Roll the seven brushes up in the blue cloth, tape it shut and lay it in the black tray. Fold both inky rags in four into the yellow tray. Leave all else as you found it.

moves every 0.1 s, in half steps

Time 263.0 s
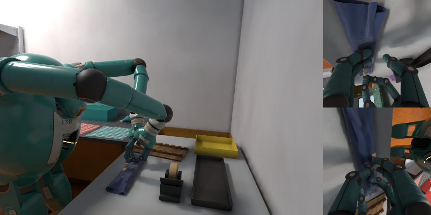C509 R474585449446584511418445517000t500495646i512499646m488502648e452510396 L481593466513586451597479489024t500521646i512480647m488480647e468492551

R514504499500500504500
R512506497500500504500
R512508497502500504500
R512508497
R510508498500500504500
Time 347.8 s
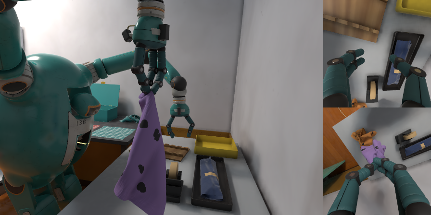C509 R493506370500600500557500582000t500496645i512499644m488507647e423463349 L526569484509600498598491483058t500538646i512463647m488463647e481477539

hold
hold
hold
hold
hold
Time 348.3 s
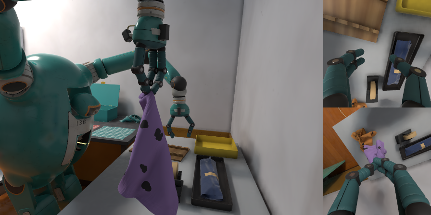C509 R493506370500600500557500582000t500496645i512499644m488507647e423463349 L526569484509600498598491483058t500538646i512463647m488463647e481477539

hold
hold
hold
hold
hold
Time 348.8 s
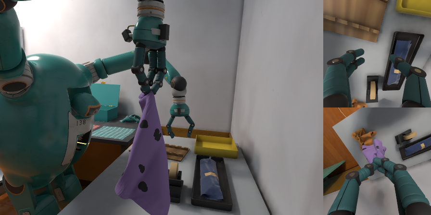C509 R493506370500600500557500582000t500496645i512499644m488507647e423463349 L526569484509600498598491483058t500538646i512463647m488463647e481477539

hold
hold
hold
hold
hold
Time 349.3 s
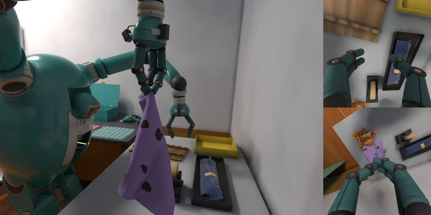C509 R493506370500600500557500582000t500496645i512499644m488507647e423463349 L526569484509600498598491483058t500538646i512463647m488463647e481477539

hold
hold
hold
hold
hold
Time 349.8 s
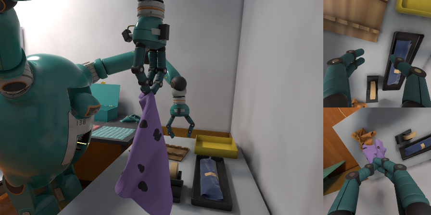C509 R493506370500600500557500582000t500496645i512499644m488507647e423463349 L526569484509600498598491483058t500538646i512463647m488463647e481477539

hold
hold
hold
hold
hold
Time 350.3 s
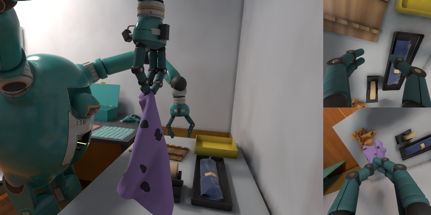C509 R493506370500600500557500582000t500496645i512499644m488507647e423463349 L526569484509600498598491483058t500538646i512463647m488463647e481477539

hold
hold
hold
hold
hold
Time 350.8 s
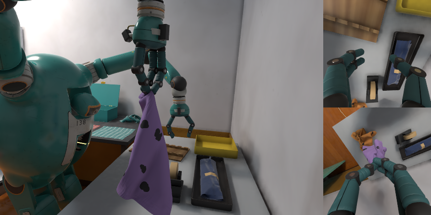C509 R493506370500600500557500582000t500496645i512499644m488507647e423463349 L526569484509600498598491483058t500538646i512463647m488463647e481477539

hold
hold
hold
hold
hold
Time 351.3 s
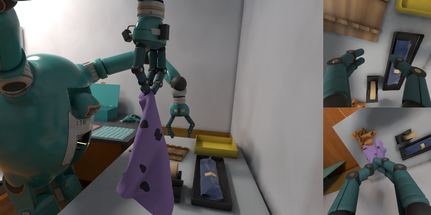C509 R493506370500600500557500582000t500496645i512499644m488507647e423463349 L526569484509600498598491483058t500538646i512463647m488463647e481477539

hold
hold
hold
hold
hold
hold
